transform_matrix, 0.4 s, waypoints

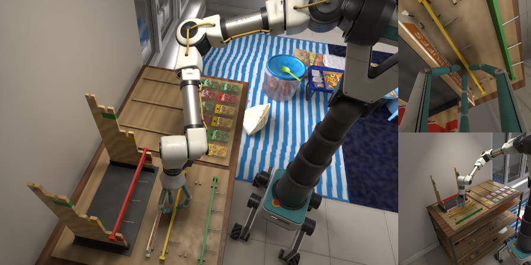R 532 -426 80, 17 5 -98, 68 72 15, 25, tips 0 -19 199, 17 9 200, -16 9 199. Base. Camera 863 -194 1020, -57 -25 -79, -45 89 4
matrix: -0.713 0.682 0.165 0.532 0.697 0.715 0.052 -0.426 -0.082 0.153 -0.985 0.080; gripper: 0.025; thumb: 0.000 -0.019 0.199; index: 0.017 0.009 0.200; middle: -0.016 0.009 0.199
base: 0.000 0.000 0.000

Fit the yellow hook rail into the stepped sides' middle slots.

matrix: -0.713 0.681 0.169 0.530 0.696 0.717 0.044 -0.427 -0.091 0.149 -0.985 0.053; index: 0.017 0.010 0.200
